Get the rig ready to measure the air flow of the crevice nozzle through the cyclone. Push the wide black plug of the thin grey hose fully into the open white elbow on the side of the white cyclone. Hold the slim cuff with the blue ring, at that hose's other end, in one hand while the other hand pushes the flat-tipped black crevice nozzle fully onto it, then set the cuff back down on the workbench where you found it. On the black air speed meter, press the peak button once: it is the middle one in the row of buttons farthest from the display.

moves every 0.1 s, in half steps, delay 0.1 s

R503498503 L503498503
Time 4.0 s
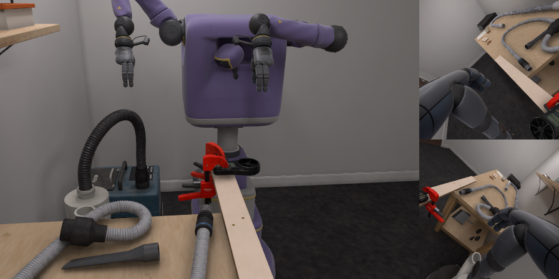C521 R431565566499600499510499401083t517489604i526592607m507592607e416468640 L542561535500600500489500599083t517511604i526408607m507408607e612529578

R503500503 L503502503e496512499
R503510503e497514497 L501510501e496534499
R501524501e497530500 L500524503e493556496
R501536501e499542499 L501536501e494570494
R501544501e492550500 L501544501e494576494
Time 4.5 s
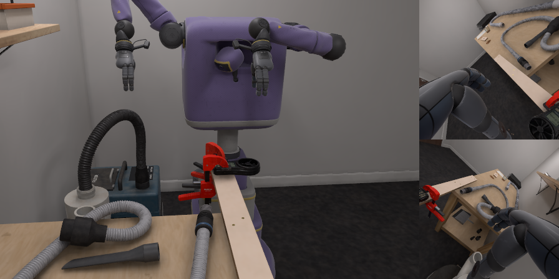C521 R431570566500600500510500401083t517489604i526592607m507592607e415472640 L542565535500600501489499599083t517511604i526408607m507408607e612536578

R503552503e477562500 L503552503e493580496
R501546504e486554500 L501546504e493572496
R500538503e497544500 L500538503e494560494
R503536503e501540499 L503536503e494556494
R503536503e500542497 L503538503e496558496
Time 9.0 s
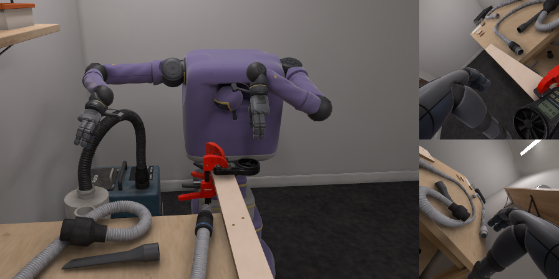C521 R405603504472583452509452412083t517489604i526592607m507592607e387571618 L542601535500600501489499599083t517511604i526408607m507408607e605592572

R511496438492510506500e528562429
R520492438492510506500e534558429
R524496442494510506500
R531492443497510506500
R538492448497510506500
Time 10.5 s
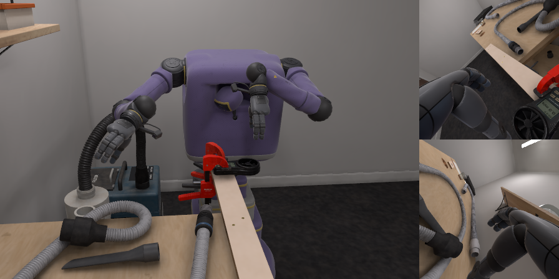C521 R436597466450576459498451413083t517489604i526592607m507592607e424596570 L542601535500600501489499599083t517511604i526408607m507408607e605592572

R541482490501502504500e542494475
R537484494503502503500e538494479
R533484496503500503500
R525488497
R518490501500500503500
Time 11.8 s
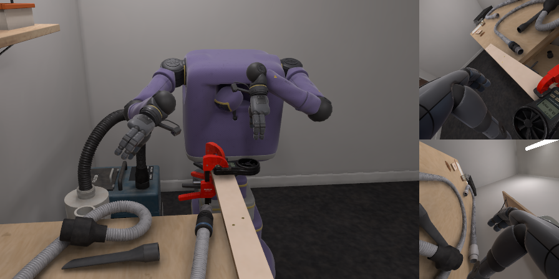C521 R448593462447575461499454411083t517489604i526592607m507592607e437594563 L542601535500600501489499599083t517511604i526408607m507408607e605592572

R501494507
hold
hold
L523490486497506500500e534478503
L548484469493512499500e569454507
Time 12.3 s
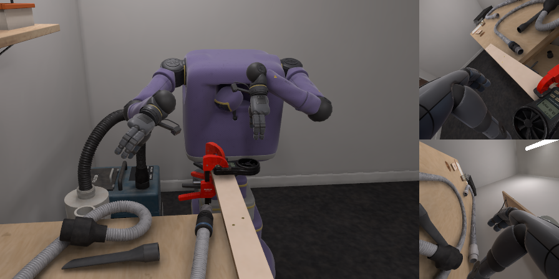C521 R448592463447575461499454411083t517489604i526592607m507592607e436594563 L543601535500600501489499599083t517511604i526408607m507408607e605592572

L567478456492516497500e579454514
L575476451492520497500e572474521
L578474448492520497500e565486526
L578474445492520497500e557490526
L578474445490520499500e548500525
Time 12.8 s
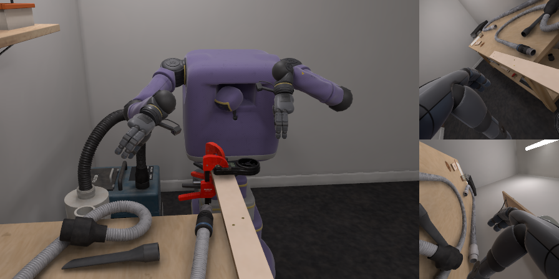C521 R448592463447575461499454411083t517489604i526592607m507592607e436594563 L562595521503600493506507600083t517511604i526408607m507408607e624583576

L576474446490520499500e537504523
L569478453492518497500
L562480458492516497500
L554482463493514496500
L544484470494512497500
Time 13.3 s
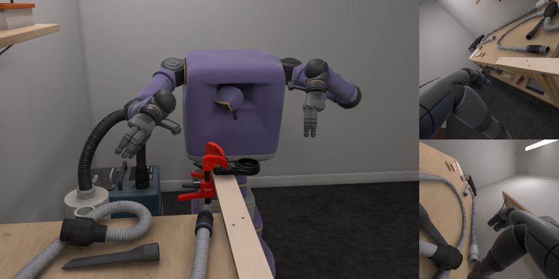C521 R448592463447575461499454411083t517489604i526592607m507592607e436594563 L581589507503599484524515596083t517511604i526408607m507408607e635582582

L524490484496508499500
L508494497
hold
hold
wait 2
L499498504
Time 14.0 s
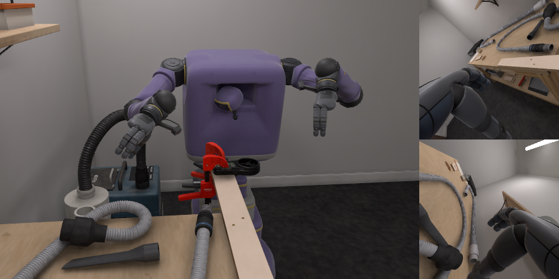C521 R448592463447575461499454411083t517489604i526592607m507592607e436594563 L586588503503598482529516594083t517511604i526408607m507408607e636581583

L497496506
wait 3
R500496503 L500496503
hold
Re507508493 Le499504496
R500496503e507512490 Le499508493
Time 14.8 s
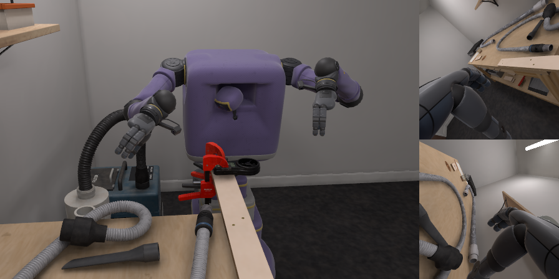C521 R448592463446575461499454411083t517489604i526592607m507592607e436594563 L586587504503598482529516594083t517511604i526408607m507408607e636581583

Re504510490 Le497510492
Re504510490 L500492503e496510490
R499494504e503514489 Le497512489
Re503516486 Le496514487
Re503516486 Le497516486
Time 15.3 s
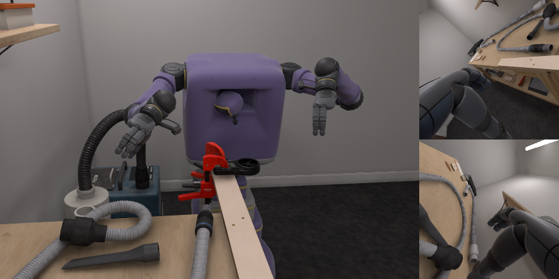C521 R448592463447575461499454411083t517489604i526592607m507592607e436598561 L586587504503598482529516594083t517511604i526408607m507408607e636584581

Re504518484 Le496516484
R500494506e503520483 Le496518484
Re504520482 Le496518482
R500496503500502500500e504520482 Le496518482
Re506522480 Le494520480
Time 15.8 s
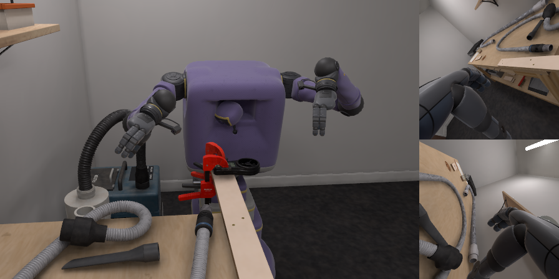C521 R448592463447575461499454411083t517489604i526592607m507592607e436604558 L586587504503598482529516594083t517511604i526408607m507408607e636588578

Re504524482 L500494503e494520480
Re504522482 Le494520480
Re504522482 Le493518482
Re506522480 Le493518482
Re506522480 Le493520482
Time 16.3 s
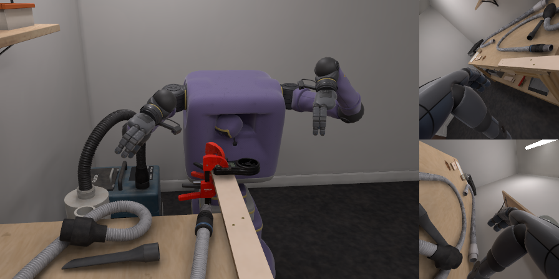C521 R448592463446575462499454411083t517489604i526592607m507592607e436610552 L586587504503598482529516594083t517511604i526408607m507408607e635594573

Re506522480 Le492520480
Re506522480 Le492518480
R499496504e506522480 L500498503e492518480
Re506520480 Le492518480
Re507520479 Le492518480
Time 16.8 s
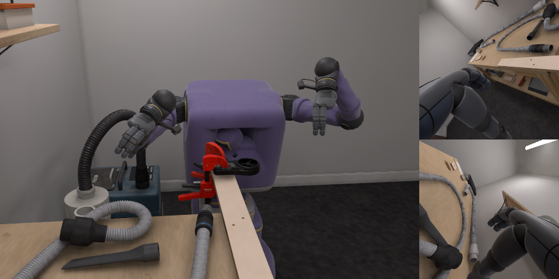C521 R448592463447575462499454411083t517489604i526592607m507592607e437616547 L586587504503598482529516594083t517511604i526408607m507408607e633599568

Re507520479 Le490516482
Re507516482 L500498503e492514483
R500498503e506514486 Le493512487
Re506512489 Le493510490
hold
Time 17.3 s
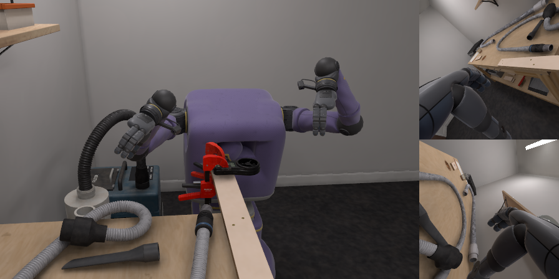C521 R448592463447575462499454411083t517489604i526592607m507592607e438621542 L585587504503598482529516594083t517511604i526408607m507408607e632602563

R500500503e506508492 L501502501e496510493
R500500503e506510492 Le496510493
hold
hold
hold
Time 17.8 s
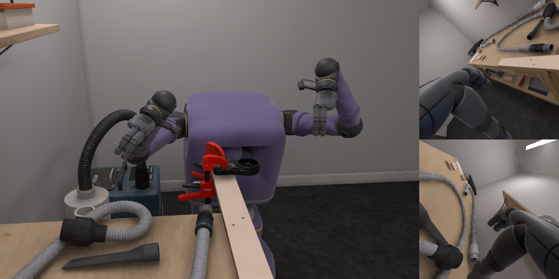C521 R448593463447575462499454411083t517489604i526592607m507592607e439622541 L586588503503598482529516594083t517511604i526408607m507408607e631604562

L500500503
hold
hold
E526500
hold
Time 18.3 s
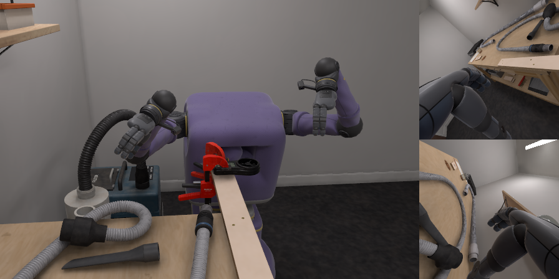C521 R448592463447575462499454411083t517489604i526592607m507592607e439622541 L586587504503598482529516594083t517511604i526408607m507408607e631604562

hold
hold
hold
hold
R487518485507494499500
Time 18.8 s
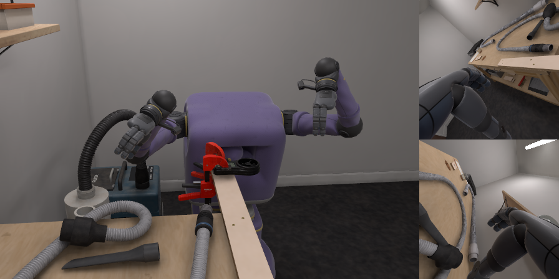C521 R448592463447575462499454411083t517489604i526592607m507592607e438622541 L586588504503598482529516594083t517511604i526408607m507408607e631604562

R473538468514488498500
R462554454520486499500
R459560448522482498500
R461560450522482498500
R463554453519484497500
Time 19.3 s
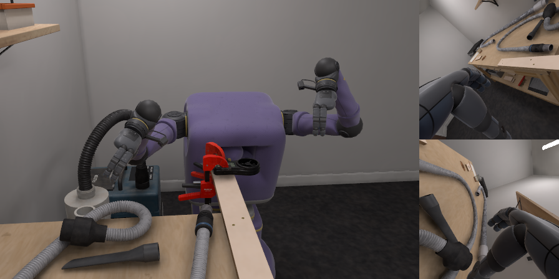C521 R441604453452581467508467406083t517489604i526592607m507592607e437624541 L586588504503598482529516594083t517511604i526408607m507408607e631604562

R468546459517486499500
R472540466514488498500
R478530474512490498500
R483522480507492499500
R491510492503496500500
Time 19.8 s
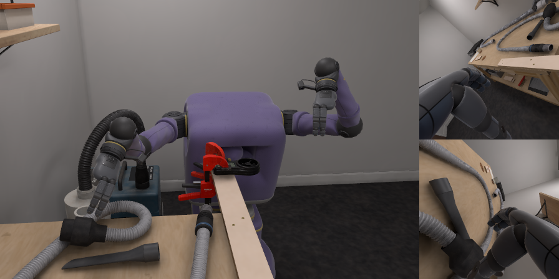C521 R432618442457587475520482404083t517489604i526592607m507592607e441618540 L586588504503598482529516594083t517511604i526408607m507408607e631604562

R498502501
hold
R501498504
hold
R499500506
R489522506500502497500
R480546507499502493500
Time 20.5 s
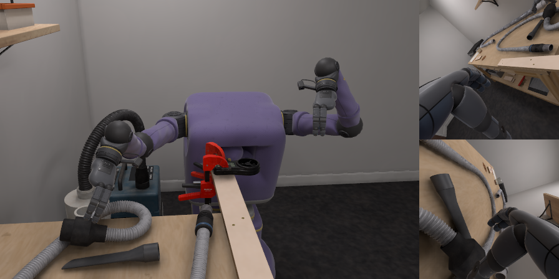C521 R431619441458587475522483404083t517489604i526592607m507592607e443617540 L586588504503598482529516594083t517511604i526408607m507408607e631604562

R478552502499502493500
R479548499499502496500
R483540498
R486530496
R493514498
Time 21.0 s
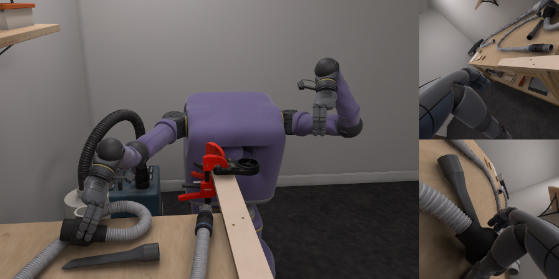C521 R426633440461589476519482403083t517489604i526592607m507592607e438625541 L586588504503598482529516594083t517511604i526408607m507408607e631604562

R500502503
hold
hold
Rt500504501i500495500m500495500
hold
Ri500495500m500495500
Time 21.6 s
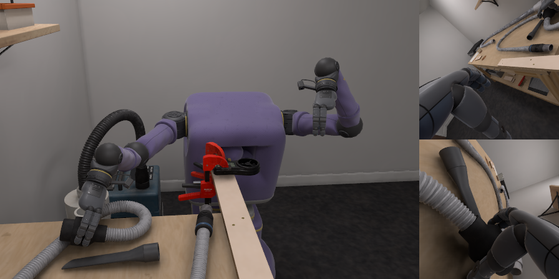C521 R425635439461589476519482403083t517491605i526590607m507590607e438626541 L585588504503598482529516594083t517511604i526408607m507408607e631604562

Rt500507501i500495500m500495500
Ri500495500m500495500
Rt500506500i500495500m500495500
Rt500504500i500495500m500495500
Rt500503500i500495500m500495500
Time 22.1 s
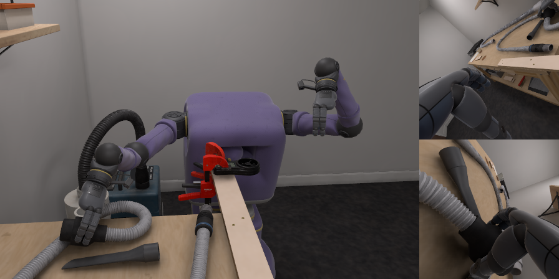C521 R425635439461589476519482403068t517499606i526583606m507583606e438626541 L585588504503598482529516594083t517511604i526408607m507408607e631604562

Rt499500500i500499500m500499500
Rt500518500i500488500m500494500
Rt502536497i500476498m500488500
Rt503548490i500467494m500482499
Ri500467493m500482499
Rt504546489i500465492m500480498
hold
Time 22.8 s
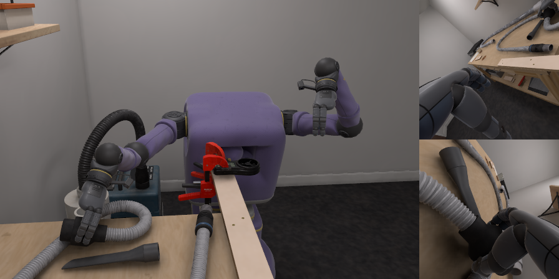C521 R425635439461589476519482403061t517504606i526581607m507581607e438626541 L585588504503598482529516594083t517511604i526408607m507408607e631604562

hold
R507484512494504492500
R512470521489510483500
R516460528485512479500
R517454530482514476500
R511458532481516474500
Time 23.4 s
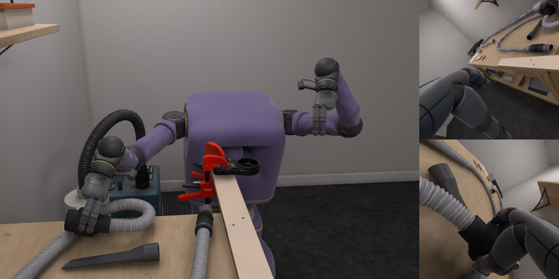C521 R427629443470591470509472405061t517504606i526581607m507581607e434630543 L585588504503598482529516594083t517511604i526408607m507408607e631604562

R501464533481518474500
R487474531480518475500
R476480530480518475500e471528521
R465488529480518475500
R457492530480518475500
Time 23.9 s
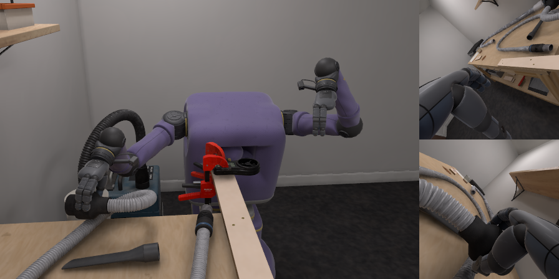C521 R425622451485589456484454413061t517504606i526581607m507581607e427639548 L585588504503598482529516594083t517511604i526408607m507408607e631604562

R455496530481518477500
R453496528481520477500
R453496528480520475500
R453496528480518475500
R452496530481518477500
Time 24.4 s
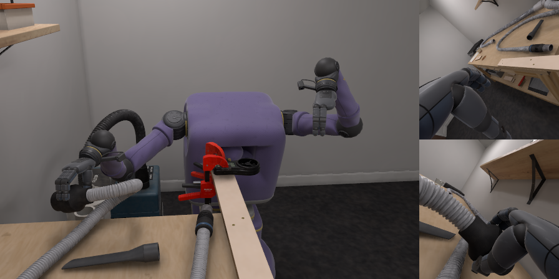C521 R412621457495581441458445428061t517504606i526581607m507581607e420648556 L585588504503598482529516594083t517511604i526408607m507408607e631604562

R455496530479520478500
R458498537479520478500
R462500545480518475500
R469502557480518475500
R478504570481520477500
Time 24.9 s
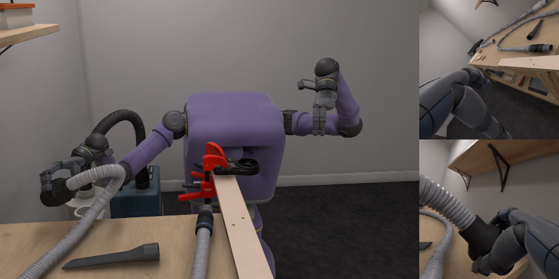C521 R400621467500568427434445449061t517504606i526581607m507581607e416657564 L585588504503598482529516594083t517511604i526408607m507408607e631604562

R484506584481520477500
R489508593478518477500
R492510597478518477500
R494510599481518477500
R494510599481518477500e529554541
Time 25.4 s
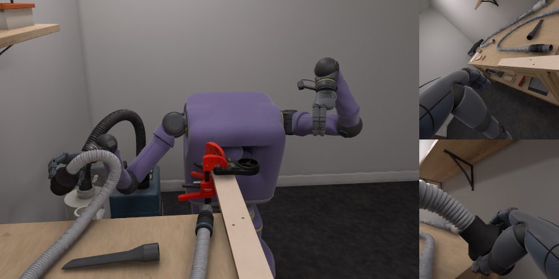C521 R396624491498552415416454473061t517504606i526581607m507581607e419674576 L585588504503598482529516594083t517511604i526408607m507408607e631604562

R492510597480518475500e535550539
R491514593480518475500e544548534
R495518588480518475500e552546532
R496528573480518475500e561546530
R496536558481518477500e569544526
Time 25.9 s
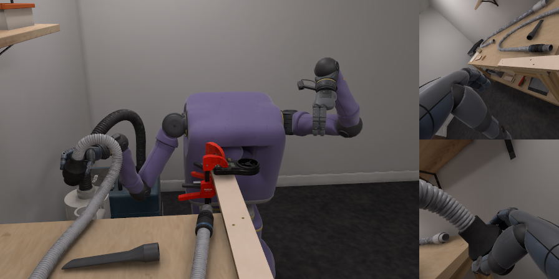C521 R393629516492535407404471497061t516504606i526581607m507581607e430688587 L585588504503598482529516594083t517511604i526408607m507408607e631604562

R499546543482516478500e573540525
R499548530482514478500e562532534
R500544518485512482500e542524541
R500540516487510485500e530518540
R502534512490508488500e526514531
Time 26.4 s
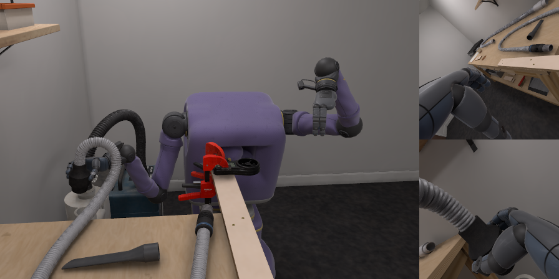C521 R393642524484522404401491514061t516504606i526581607m507581607e446697597 L585588504503598482529516594083t517511604i526408607m507408607e631604562

R501524507491506489500e521510522
R499512506e512504511
Re504502502
hold
R501496502
hold
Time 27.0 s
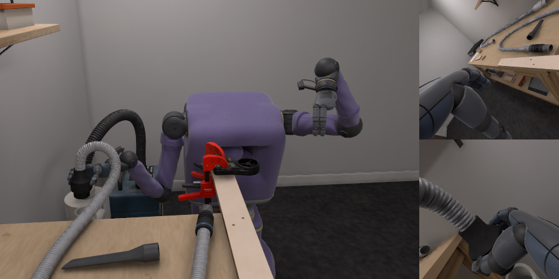C521 R393647526482518403402497518061t516504606i526581607m507581607e450700603 L586588504503598482529516594083t517511604i526408607m507408607e631604562

hold
R501516502496500495500e503504519
R504536502495500491500e504506539
R504544502498500491500e501506546
R504540502498498494500e499502543
R503536500498498494500e494500539
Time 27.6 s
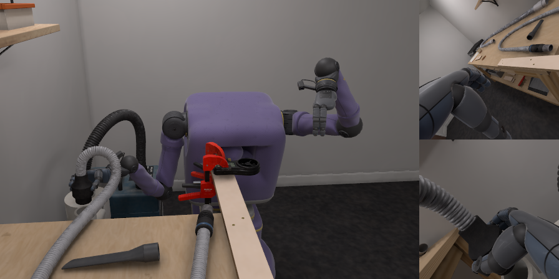C521 R393654526482517403402502518061t516504606i526581607m507581607e451700609 L586588504503598482529516594083t517511604i526408607m507408607e631604562

R501528502e488498533
R500514503t506545488e491498518
Re498500504
hold
hold
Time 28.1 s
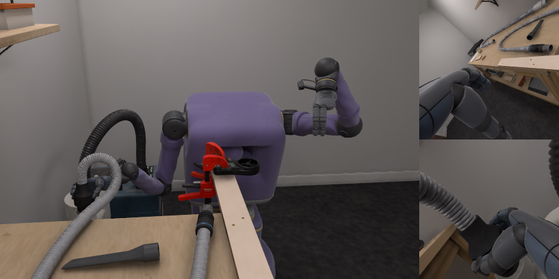C521 R393660525483517403402504518061t517504606i526581607m507581607e449700617 L586588504503598482529516594083t517511604i526408607m507408607e631604562

R500498503
R501502504e497500503
R501506504501500502500e494500508
R501506504e491498510
R500508503e491496510
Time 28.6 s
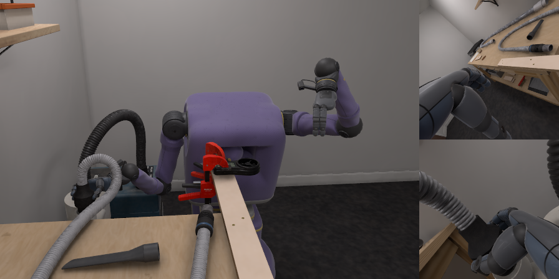C521 R393662526483518403402503518061t518504606i526581607m507581607e448700618 L586588504503598482529516594083t517511604i526408607m507408607e631604562

R501508502e491496510
R501510502e491496510
R501514502t502544489e492496512
R501518502e492496512
R501520502e495496512
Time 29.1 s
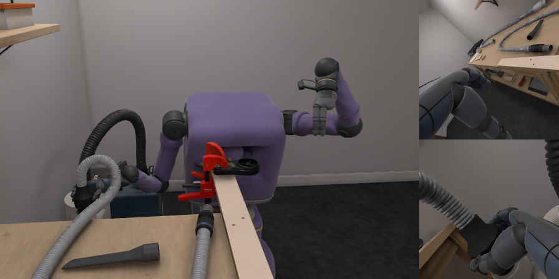C521 R393663526483516403402502518061t520504606i526581607m507581607e445699622 L586588504503598482529516594083t517511604i526408607m507408607e631604562

R503524503e496498514
R503528503503500495500t500545488i500465492m500480498e497498513
R503532503e499498514
R503536503e504500515
R503538503e513502510
